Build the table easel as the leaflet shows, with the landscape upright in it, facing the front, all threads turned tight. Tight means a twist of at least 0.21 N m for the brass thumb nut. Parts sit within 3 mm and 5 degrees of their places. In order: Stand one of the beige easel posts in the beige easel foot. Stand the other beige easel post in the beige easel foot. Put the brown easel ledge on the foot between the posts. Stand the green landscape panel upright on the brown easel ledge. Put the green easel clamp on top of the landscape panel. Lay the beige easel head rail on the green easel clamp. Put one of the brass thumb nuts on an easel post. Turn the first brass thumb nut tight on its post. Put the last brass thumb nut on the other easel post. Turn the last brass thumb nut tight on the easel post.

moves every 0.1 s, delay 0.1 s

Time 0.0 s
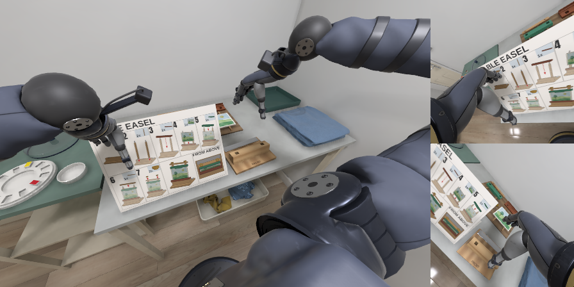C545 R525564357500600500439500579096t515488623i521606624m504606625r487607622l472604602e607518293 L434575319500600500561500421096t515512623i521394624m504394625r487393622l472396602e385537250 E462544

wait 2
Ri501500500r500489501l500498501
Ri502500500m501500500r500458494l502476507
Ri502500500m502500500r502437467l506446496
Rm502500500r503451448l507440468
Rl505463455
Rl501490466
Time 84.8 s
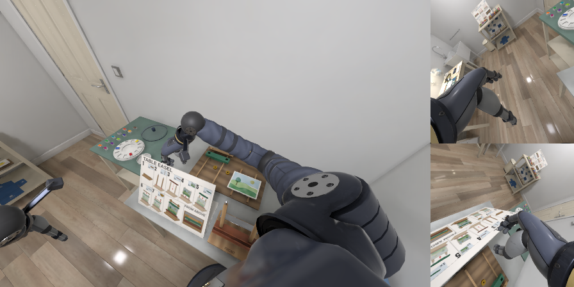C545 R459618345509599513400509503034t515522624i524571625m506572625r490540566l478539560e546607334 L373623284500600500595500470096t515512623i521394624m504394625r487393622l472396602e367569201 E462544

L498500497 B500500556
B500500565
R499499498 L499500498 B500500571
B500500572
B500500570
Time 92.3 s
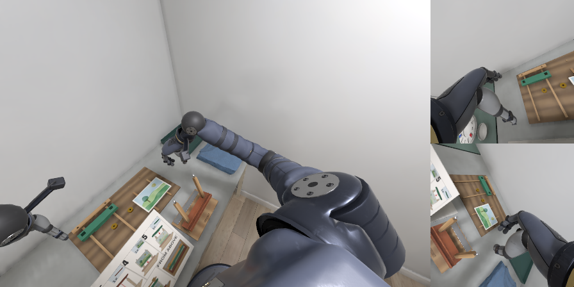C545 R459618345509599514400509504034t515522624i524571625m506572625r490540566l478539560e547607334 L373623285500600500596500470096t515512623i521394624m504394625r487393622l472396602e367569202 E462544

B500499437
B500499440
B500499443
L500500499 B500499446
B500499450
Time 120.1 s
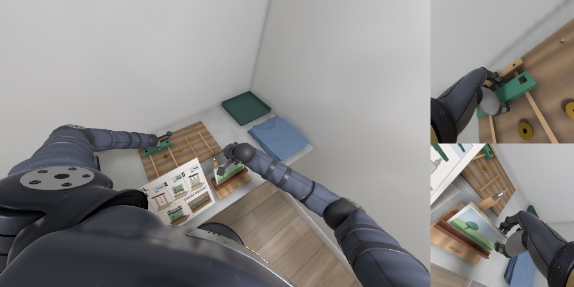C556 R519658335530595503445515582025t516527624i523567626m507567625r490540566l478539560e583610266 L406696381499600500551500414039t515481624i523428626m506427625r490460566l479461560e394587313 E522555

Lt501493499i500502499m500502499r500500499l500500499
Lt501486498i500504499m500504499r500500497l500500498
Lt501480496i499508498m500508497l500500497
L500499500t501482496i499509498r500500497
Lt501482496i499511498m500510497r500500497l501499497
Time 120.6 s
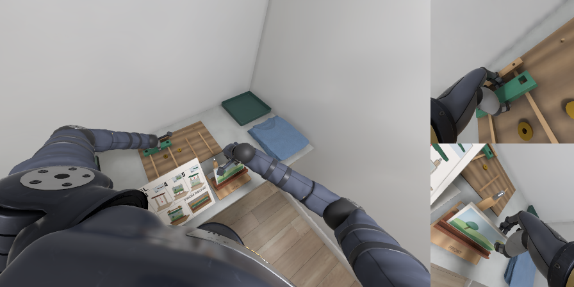C556 R519658335530595503445515582025t516527624i523567626m507567625r490540566l478539560e583610266 L406696381499600500551500414034t515479624i524430625m506429625r490460564l479461558e394587313 E522555

Lr500500497
Lr500500497l501499498
Lt501481496r500499497l500500498
hold
Lr500499498l500500498
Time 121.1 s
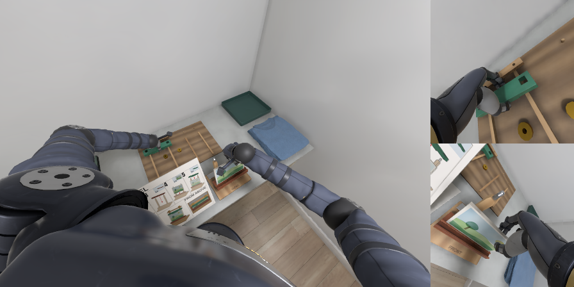C556 R519658335530595503445515582025t516527624i523567626m507567625r490540566l478539560e583610266 L406696381499600500551500414034t515479624i524430625m507430625r490460560l479460554e394587313 E522555

hold
hold
R499497500 L500496499t502481495r500499499l500499499
R498492499 L500491499e496492502
R496484498499499502500 L501483500
R495478497498499504500 L503476499498499499500t502481496r499499499l500499499
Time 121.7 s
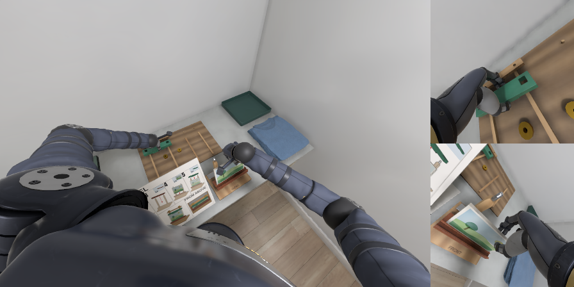C556 R519657335530595503445515582025t516527624i523567626m507567625r490540566l478539560e583609267 L406694381499600500551500414034t515479624i524431625m507430625r490458557l478459551e393586313 E522555

R498473495497500507500 L509470498494498497500
R501472492496501511500 L515466497491497496500
R506474489495501515500 L523464494488496495500
R511478486493501517500 L530464492486495494500
R518485484493502517500 L535464491487495493500
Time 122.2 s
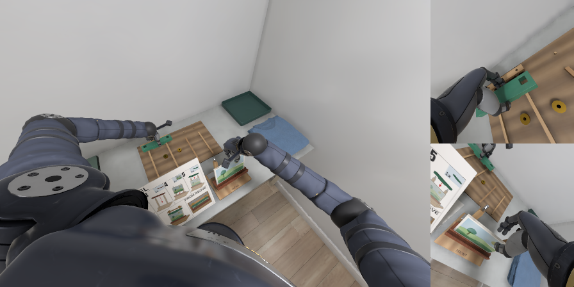C556 R518643331514599497443510582025t516527624i523568626m507567625r490540566l478539560e588608265 L413678379505599488555488417034t515479624i524431625m507430625r490458556l478458551e388575313 E522555

R524493483493503516500 L538465489488495494500
R530502484492504516500 L539468488489496495500e505492508
R535508487492505517500 L541470488490497496500e508491511
R539515491493506516500 L543471488492497496500e509494511
R542520494493507516500 L544472487493497497500
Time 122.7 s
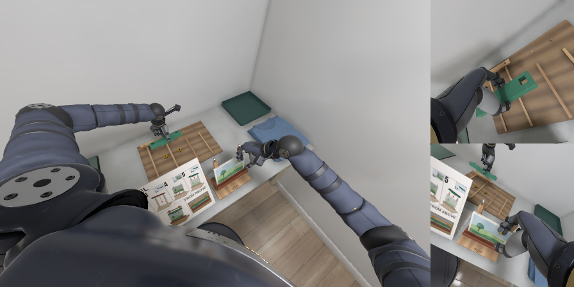C556 R530641322482597484446504584025t516527624i523568626m507567625r490540566l478539560e602608249 L433660373516594469559466427034t515479624i524431625m507430625r490458556l478458551e389570317 E522555

R542523498493508515500 L544474486494498497500
R542524501494508515500 L544475486495499498500
R540524503494509515500 L544476486496499498500
R538524505494510515500 L545477485497499498500
R536523506495510514500 L545478484
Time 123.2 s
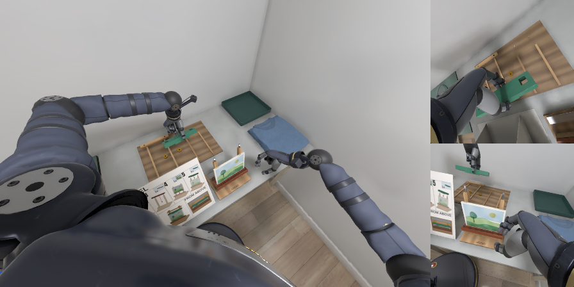C556 R551652321453585478458500591025t516527624i523568626m507567625r490540566l478539560e608609234 L456646365522589461560456433034t515479624i524431625m507430625r490458556l478458551e396569323 E522555

R533522507495509514500 L546479484e524499517
R527518507496509513500 L547480483500501500500e526499517
R520514505496508512500 L547481483501501500500e530500517
R513509503497506508500 L546482482503502500500e532501516
R506505502498504505500 L546483481504503501500e536500516
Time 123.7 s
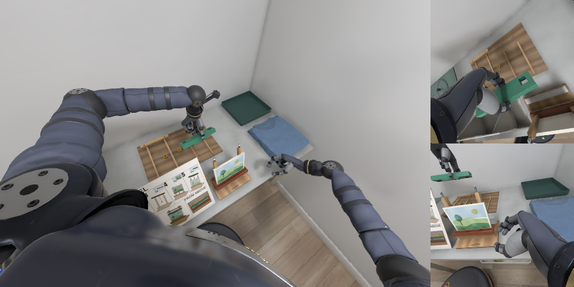C556 R566662324429568482474500597025t516527624i523568626m507567625r490540566l478539560e604613233 L481635355522589461560456433034t515479624i524431625m507430625r490458556l478458551e409570331 E522555

L547486479506503501500e540501515
L546489478508504502500
R500500500 L541494479510505503500
L535500481511506504500
L524507485510504503500t503481495m499509497r500499500
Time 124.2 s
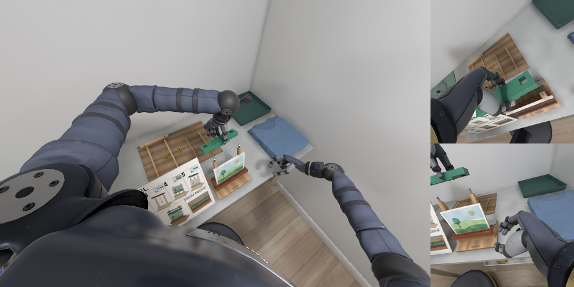C556 R568663325425564483478500598025t516527624i523568626m507567625r490540566l478539560e603614234 L505629345517594472556467424034t515479624i524431625m507430625r490458556l478458551e431571339 E522555

L514512490507503502500
L505512494
L501509497
L500504499500500500500
L500501500
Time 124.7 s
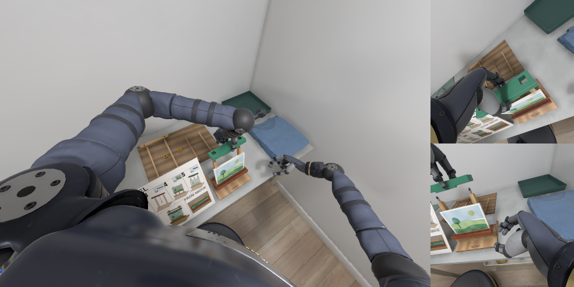C556 R568663325426565483478500598025t516527624i523568626m507567625r490540566l478539560e603614234 L512634340512597481553478418034t516479624i524430625m506430625r490457556l478458551e441574339 E522555

hold
hold
hold
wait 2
L500500500
L500501499501501501500
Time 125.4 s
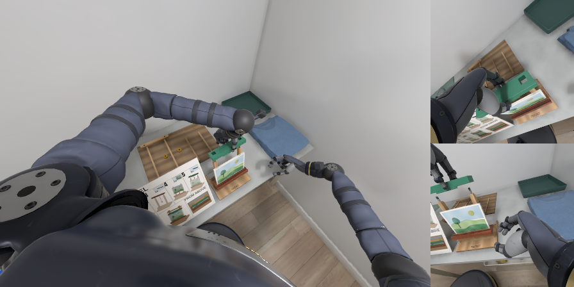C556 R568663325426565483478500598025t516527624i523568626m507567625r490540566l478539560e603614234 L512634340512598481553478418034t516479624i524430625m506430625r490457556l478458551e441574339 E522555

L500503499501502501500
L500504499t501481496
L500505499e501500500
L500506499e502500500
L501505499
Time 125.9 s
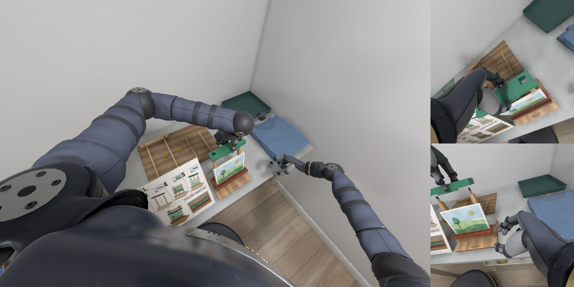C556 R568663325426565483478500598025t516527624i523568626m507567625r490540566l478539560e603614234 L512636340511598482552479417034t516479624i524430625m506430625r490457556l478458551e441575339 E522555

L501505499
L500505499
L500505498
L500505498
L500506499
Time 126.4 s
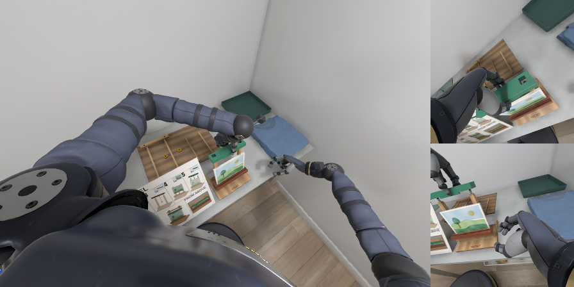C556 R568663325426565483478500598025t516527624i523568626m507567625r490540566l478539560e603614234 L513639339511598482552479417034t515479624i524430625m506430625r490457556l478458551e442576339 E522555

L501506499
L501505499
L500504499
L500505499
L501505499
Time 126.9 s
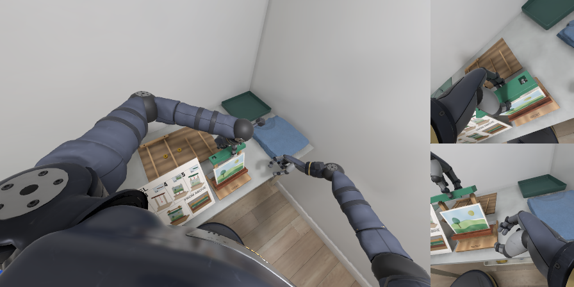C556 R568663325426565483478500598025t516527624i523568626m507567625r490540566l478539560e603614234 L513642339511598482552479417034t515479624i524430625m506430625r490457556l478458551e442578338 E522555

L501505498
L501505498
L500505499
L500505499
L500505499
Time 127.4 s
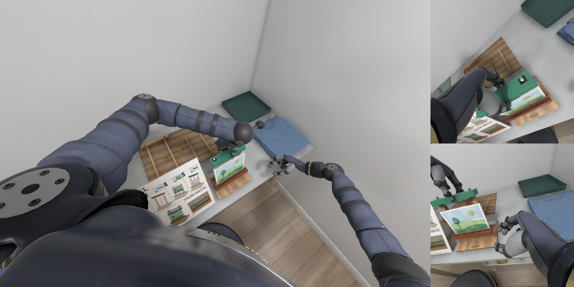C556 R568663325426565483478500598025t516527624i523568626m507567625r490540566l478539560e603614234 L513645338511598482552479417034t515479624i524430625m506430625r490457556l478458551e443579338 E522555

L501505499
L501505499t500481496
L500505499
L500505499
L500506499
